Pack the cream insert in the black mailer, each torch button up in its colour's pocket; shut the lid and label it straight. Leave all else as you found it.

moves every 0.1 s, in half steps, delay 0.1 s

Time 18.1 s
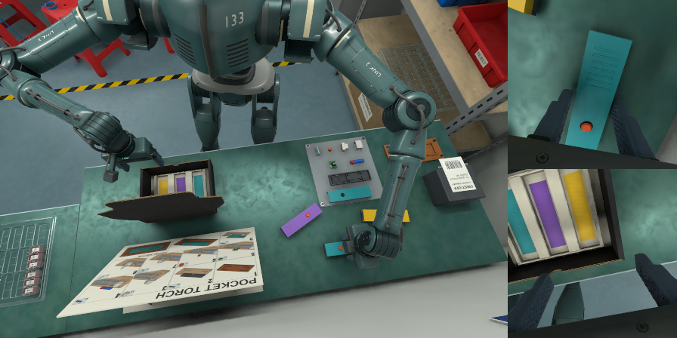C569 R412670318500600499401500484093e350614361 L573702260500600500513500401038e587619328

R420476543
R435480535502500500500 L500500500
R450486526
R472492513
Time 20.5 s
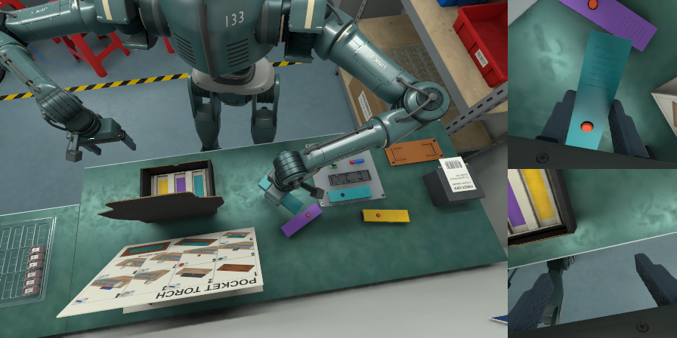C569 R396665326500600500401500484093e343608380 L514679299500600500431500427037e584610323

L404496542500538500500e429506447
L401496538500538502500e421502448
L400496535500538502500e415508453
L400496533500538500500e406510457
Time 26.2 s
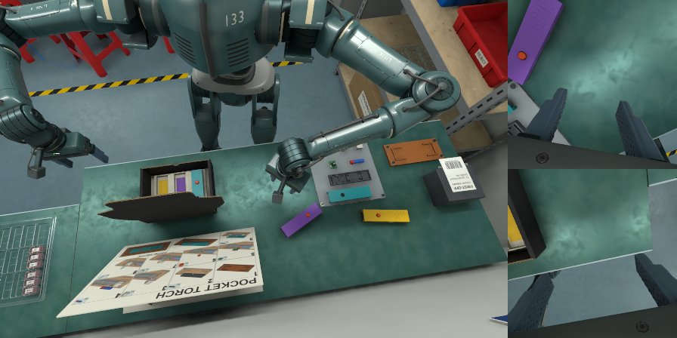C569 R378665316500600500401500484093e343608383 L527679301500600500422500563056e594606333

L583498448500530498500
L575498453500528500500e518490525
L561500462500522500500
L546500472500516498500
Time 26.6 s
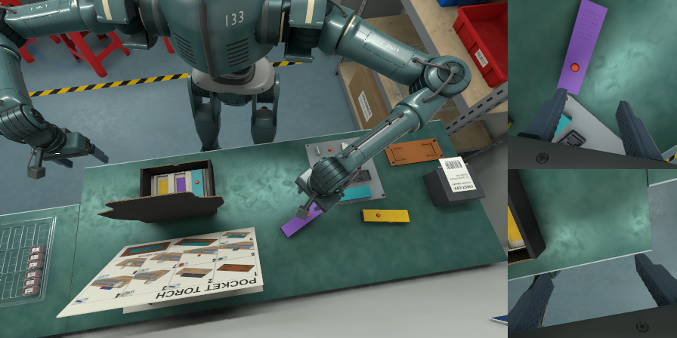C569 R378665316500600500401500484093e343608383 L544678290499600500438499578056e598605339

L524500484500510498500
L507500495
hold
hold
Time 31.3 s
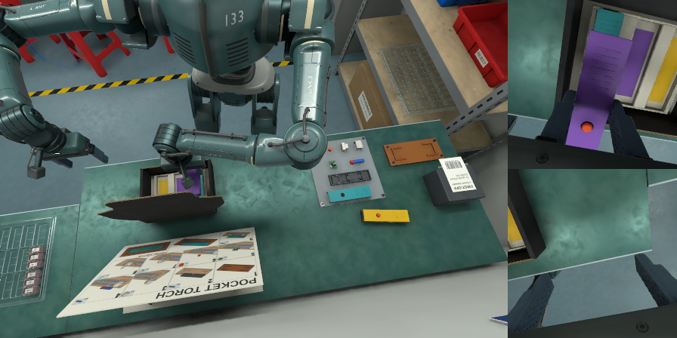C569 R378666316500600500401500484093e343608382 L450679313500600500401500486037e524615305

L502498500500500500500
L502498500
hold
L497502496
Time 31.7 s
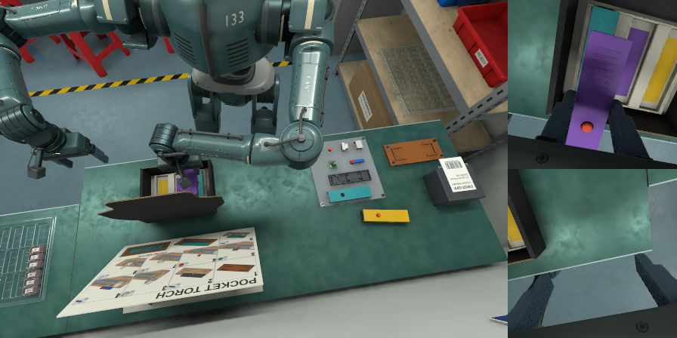C569 R378665316500600500401500484093e343608382 L450679313500600500401500485037e524615305

L479514485
L459528470
L445540460500498500500
L445548458
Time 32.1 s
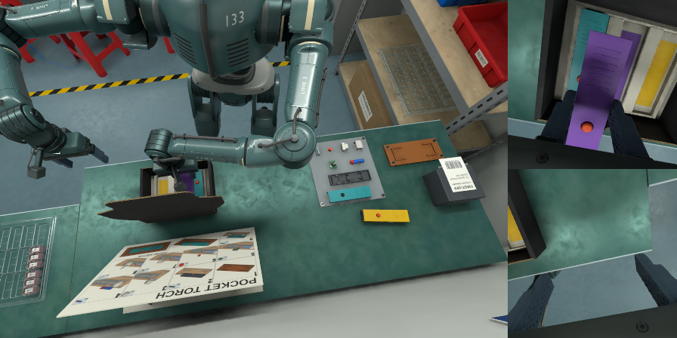C569 R378665316500600500401500485093e343608383 L444683308501600500401501485037e516618307

L461556470
L481560485
L493554495
L498540498
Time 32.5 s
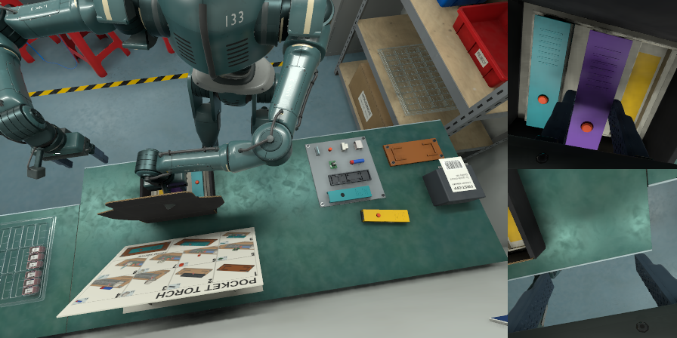C569 R378665316500600500401500484093e343608382 L437695303500600500401500484037e509625310

L500532500498500500500
L500526500
L500514500
hold
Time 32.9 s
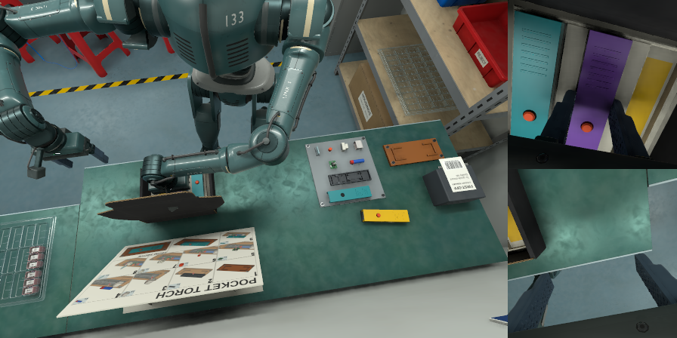C569 R378665316500600500401500484093e343608383 L437701303500600499401500485037e509627312

hold
L500500498
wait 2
L500500500
L500502500500500500510
L500502500500500500509
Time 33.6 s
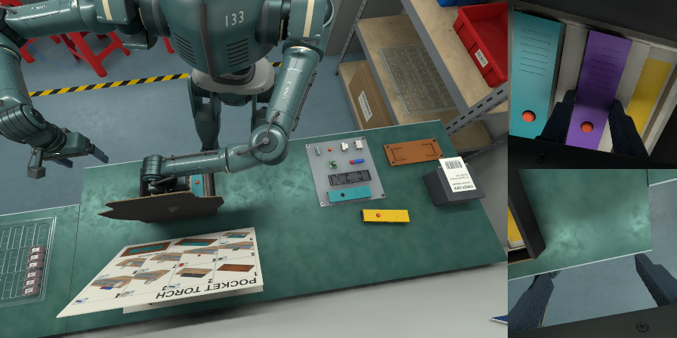C569 R378665316500600500401500484093e343608383 L436701303500600499401500484037e509627311

hold
hold
hold
hold
L500474502
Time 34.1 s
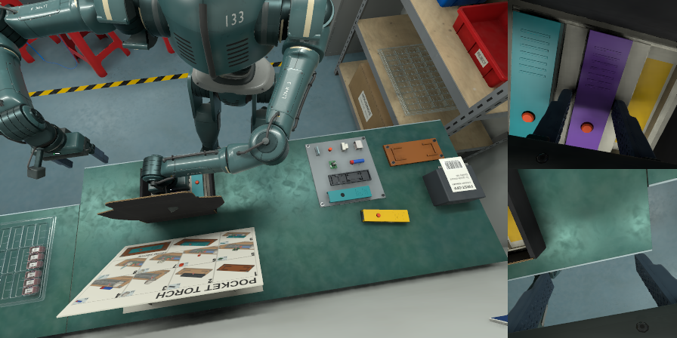C569 R378665316500600500401500484093e343608383 L436701303500600499401500484046e509627312

L501444506
L503420508
L511410508500498500510
L538424512500490500500e545458478
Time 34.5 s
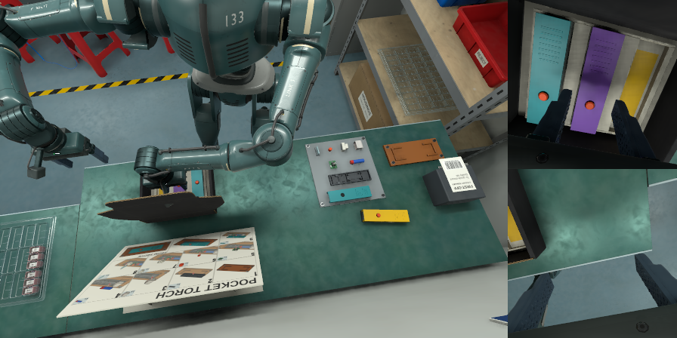C569 R378665316500600500401500484093e343608383 L437686304500600499401500484046e512620308

L571450515502482500500e573470478
L594476515502478500500e594486483
L602492518500474500500e600496490
L604502517500472500500e601500498
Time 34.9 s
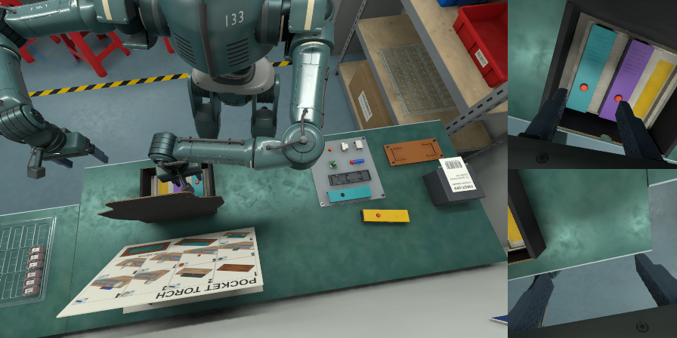C569 R378665316500600500401500484093e343608383 L456678308500600499405499469056e531616305

L604504517502474500500e600502506
L606504517502474500500e604502514
L606502517502474498500e603498520
L606502513502474498500e604494528
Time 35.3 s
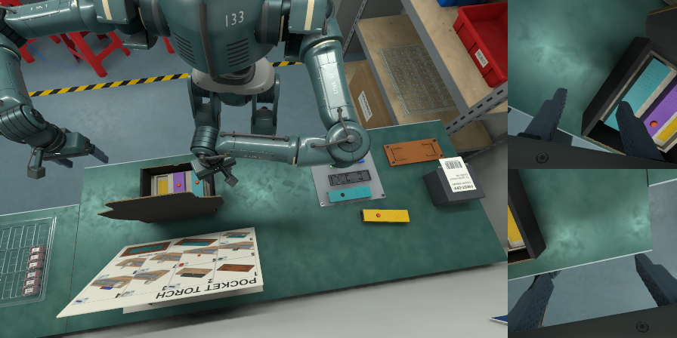C569 R378665316500600500401500484093e343608383 L478679312500600499413499450056e553616307

L605502507500474500500
L608502503500472500500
L607502499502474500500
L604500491502474498500
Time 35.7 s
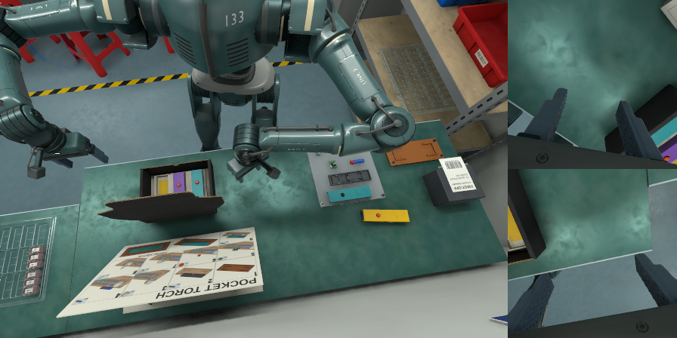C569 R378665316500600500401500484093e343608383 L501679312499600499425499434056e576615318

L603500485502474498500
L604500479500474500500e577482573
L601500475500474500500e571476574
L601500471500474498500
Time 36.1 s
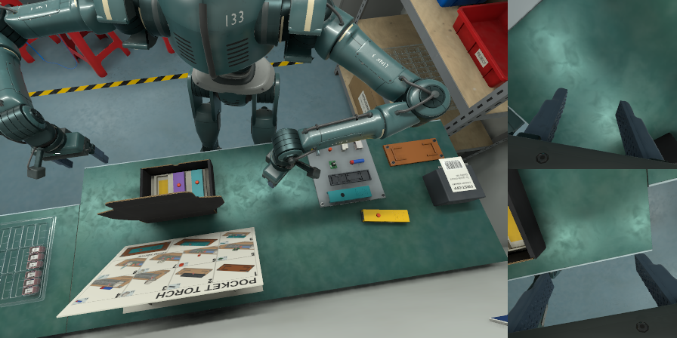C569 R378665316500600500401500484093e343608383 L524679308500600500439499420056e594611334

L600502467500474498500
L602500465500474500500
L600500465500474500500
L600500465500474500500
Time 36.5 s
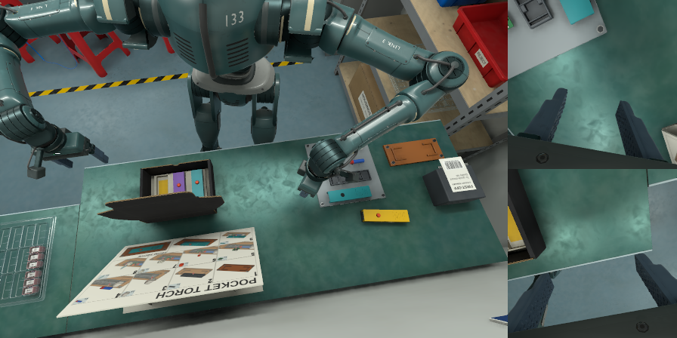C569 R378665316500600500401500484093e343608383 L546679301500600500456500410056e603609348

L600500465500474500500
L598500466500474500500
L598500466500474500500
L600500465500474498500
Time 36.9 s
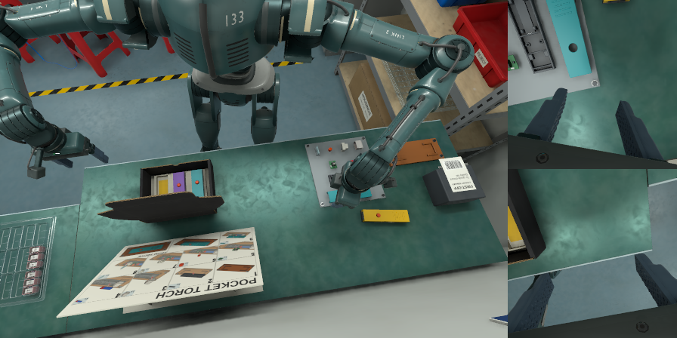C569 R378665316500600500401500484093e343608383 L567679294499600500475500403056e606607356

L600500465500474498500
L594500466500476500500
L586500470500478500500
L571500476500482500500
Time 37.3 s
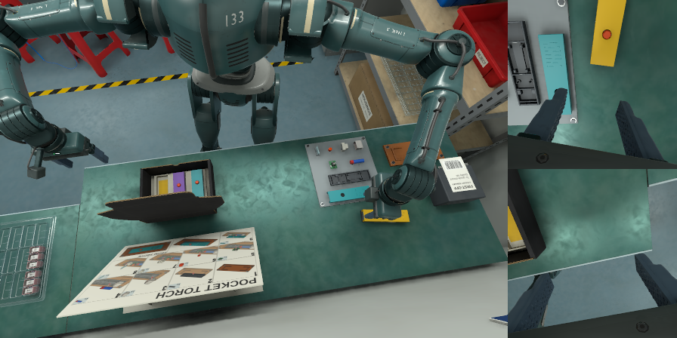C569 R378665316500600500401500484093e343608383 L588679287499600500493500400056e607607357

L554500481500486498500
L529500489
L508500497500498500500
hold
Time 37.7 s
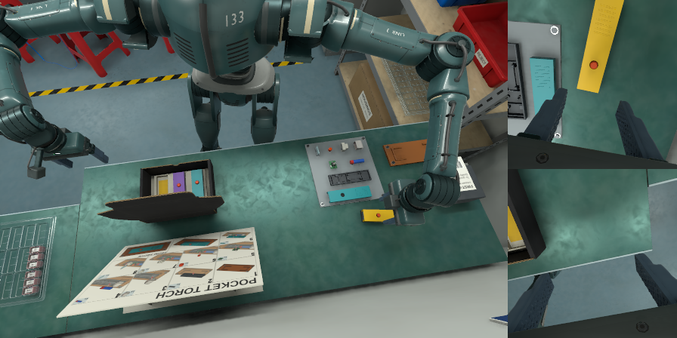C569 R378665316500600500401500484093e343608383 L595679284500600500500500400056e607607357

hold
L516522501
L535542500
L543556501500502498500e499502492
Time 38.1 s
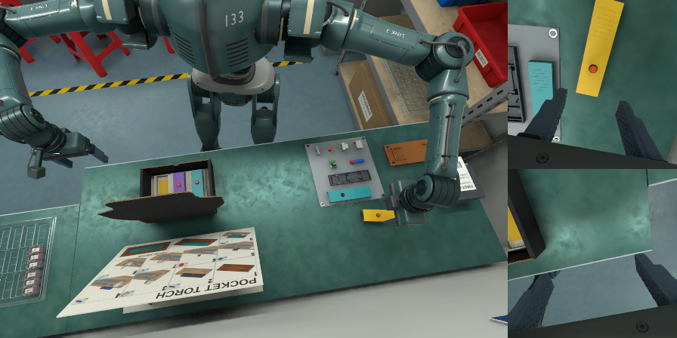C569 R378665316500600500401500484093e343608383 L599683284500600500500500400056e606608356

L541560501
L531556501
L521556503
L512550500
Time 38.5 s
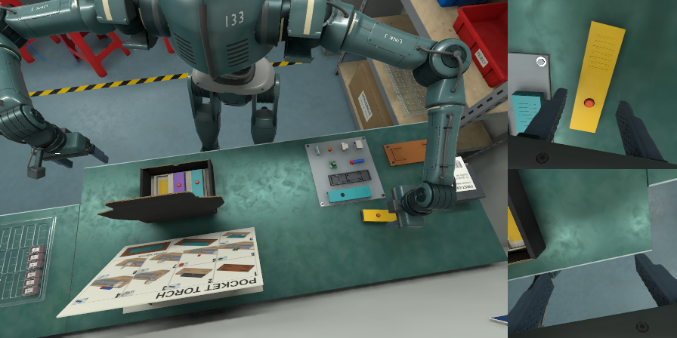C569 R378665316500600500401500484093e343608383 L605696285500600500499500400056e605610353

L508544499
L504524499
hold
L500500500
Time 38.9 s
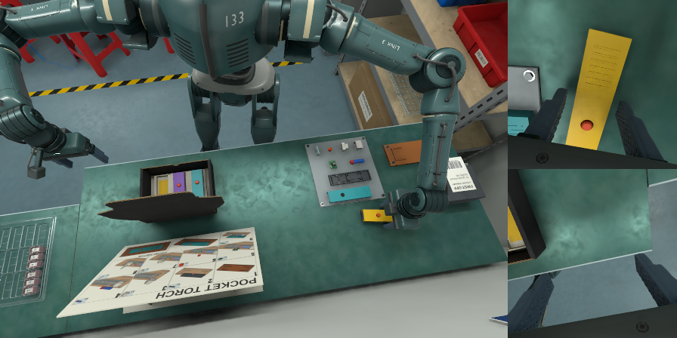C569 R378665316500600500401500484093e343608383 L607702285501600500499500400056e604612351

L498500500500500500472
hold
hold
hold
hold
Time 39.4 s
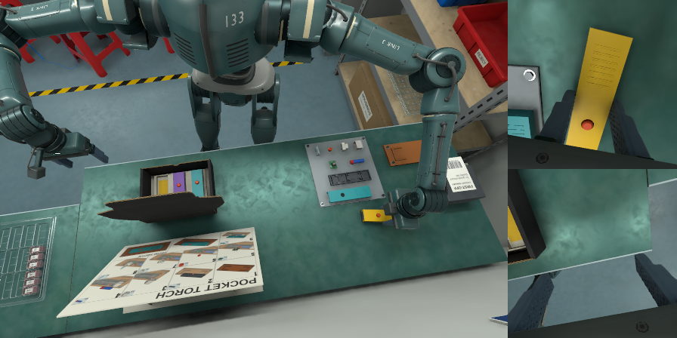C569 R378665316500600500401500485093e343608383 L606702285501600500499500400038e604612351

hold
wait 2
L500472500
L498444500
L496428501
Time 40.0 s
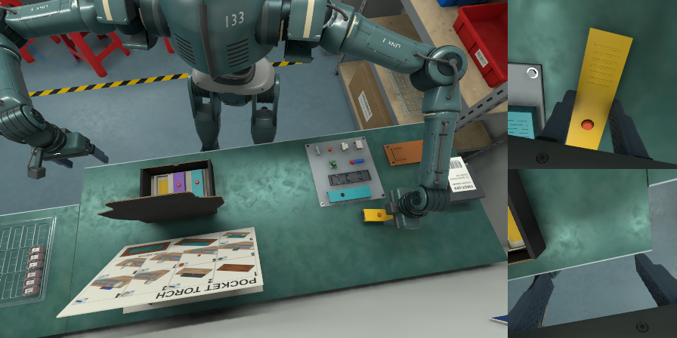C569 R378665316500600500401500484093e343608382 L606696285501600500499500400037e605610353

L496424501
L498434500
L498450500
L498472500
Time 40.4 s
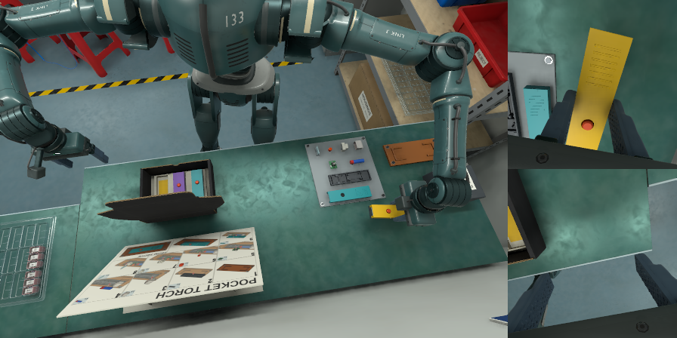C569 R378665316500600500401500484093e343608383 L605682285501600500499500400037e607607357

hold
hold
hold
B499499501
B498495503
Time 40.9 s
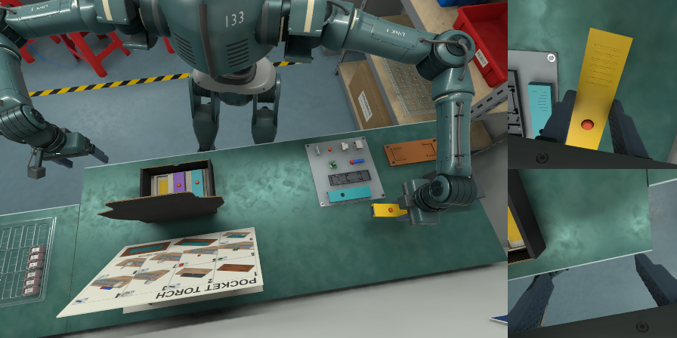C569 R378665316500600500401500484093e342608383 L606681285500600500499500400037e607607358

B495490507
B493484511
L498498500 B490479514
B489475517
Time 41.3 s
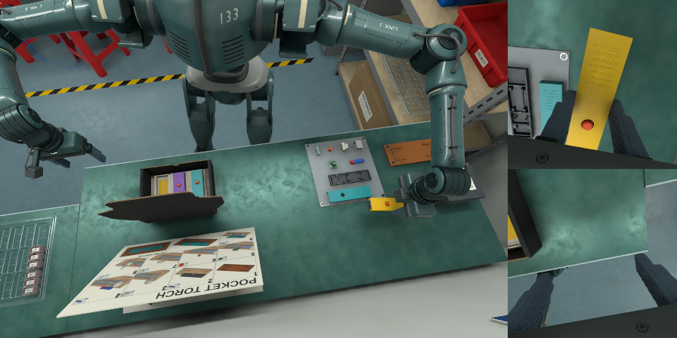C569 R374665316500600500402500481093e337608382 L603681292500600500502500400037e602607365

B487472520
B486469522
B484466523
B484464524
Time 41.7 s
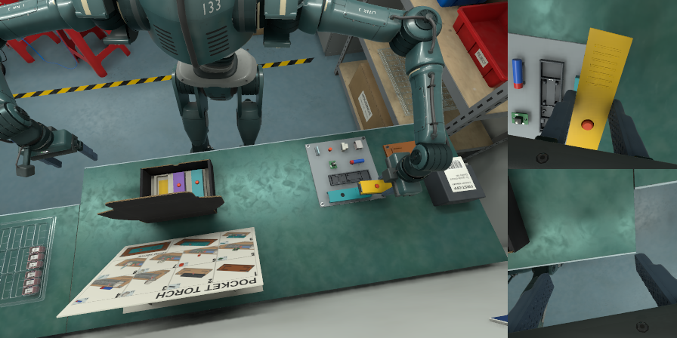C569 R367665317500600500403500475093e326608380 L597681308500600500508500400037e591607381

B483463525
B483463525
B484464525
B485466524
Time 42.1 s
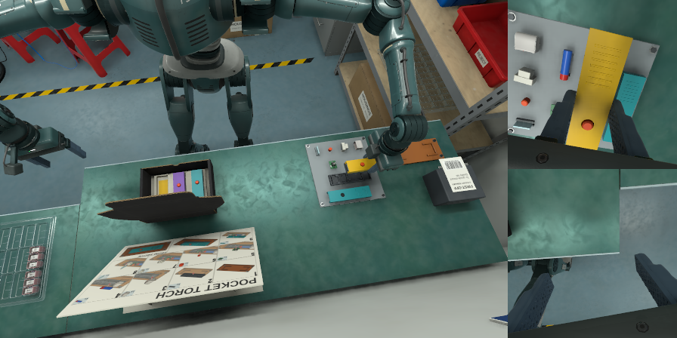C569 R358665318500600500405500468093e312608378 L588681326500600500516500401037e577607398

B486469521
B487472519
B489475517
B491480514
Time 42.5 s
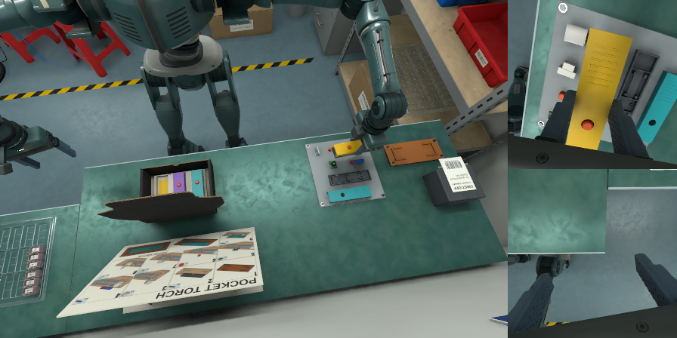C569 R351665318500600500407500462093e302608374 L580681340500600500522500402037e565607411

B493485510
B495490507
hold
hold
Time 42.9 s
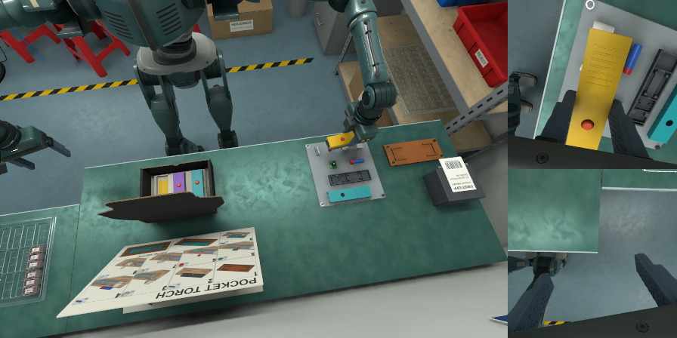C569 R349665318500600500408500460093e298608373 L577681345501600500524500403037e560607416

hold
hold
hold
hold
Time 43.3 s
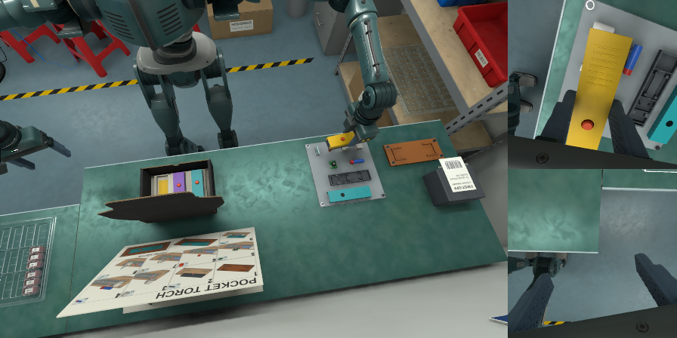C569 R349665318500600500408500460093e298608373 L577681345500600500524500403037e560607416

hold
L472500493500510500500
L441498486500520500500
L419496480500526500500
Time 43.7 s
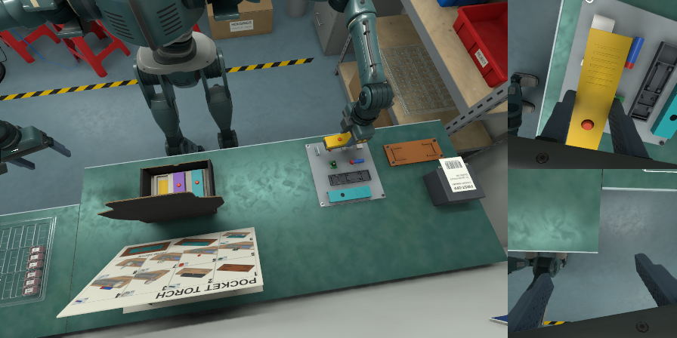C569 R349665318500600500408500460093e298608373 L571681343500600500517500401037e560607415

L408498477500530500500
L400498475500534500500
L400498475500534500500
L400498477500534500500
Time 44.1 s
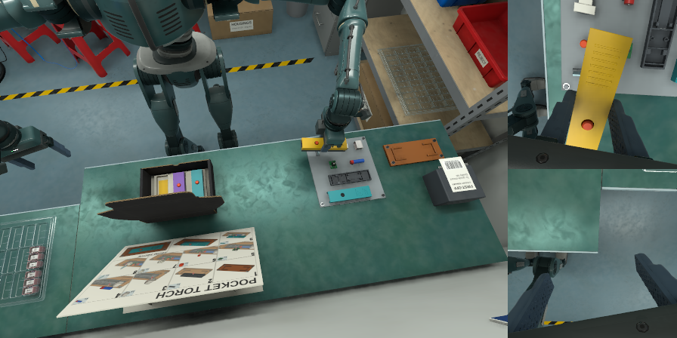C569 R349665318500600500408500460093e298608373 L550681338501600500493500400037e560608411

L398498476500534500500
L400498477500532502500e491502451
L398498474502532502500e487500443
L400498475500534500500
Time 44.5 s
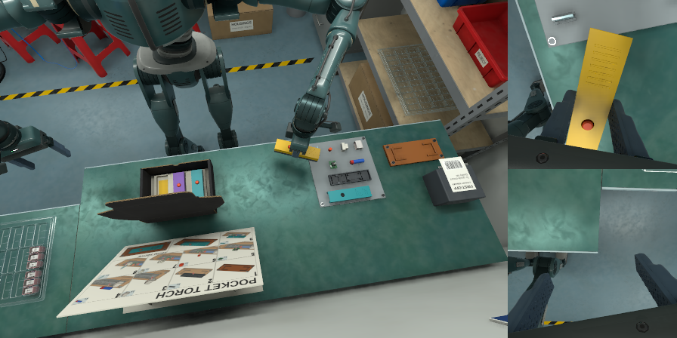C569 R349665318500600500408500460093e298608373 L528680333500600500468500405037e558609400

L400498477500534500500
L400496477500532500500
L398498474500534500500
L400498475500534502500
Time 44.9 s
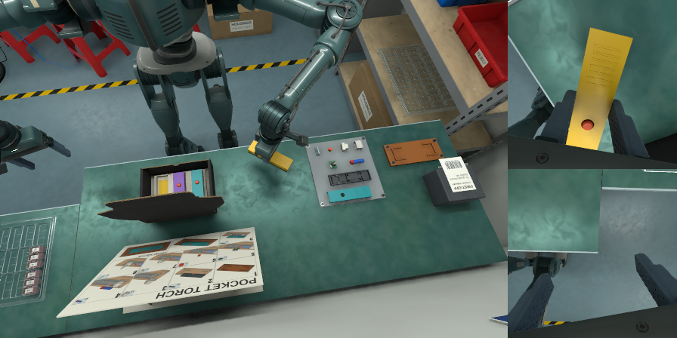C569 R349665318500600500408500460093e298608373 L506680328501600500445500417037e552612386

L400498477500534502500e457502428
L400498477500532500500
L398496474500534500500
L398498476500534500500
